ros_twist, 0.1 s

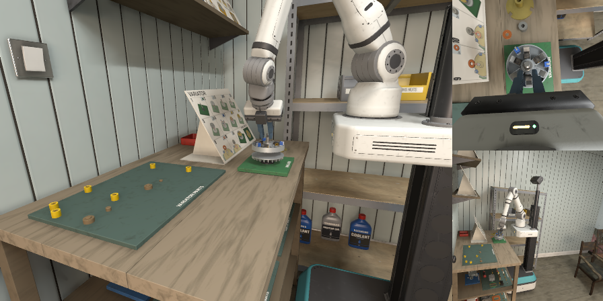R 371 117 959, 1 -50 -86, -100 -1 0, 17. Base. Camera 200 888 1117, 37 -89 -26, -93 -38 -2

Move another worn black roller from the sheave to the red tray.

twist: {linear: {x: 0.000, y: 0.000, z: -0.026}, angular: {x: 0.00, y: 0.00, z: 0.00}}
gripper: {position: 0.017}
cmd_vel: {linear: {x: 0.000, y: 0.000}, angular: {z: 0.00}}
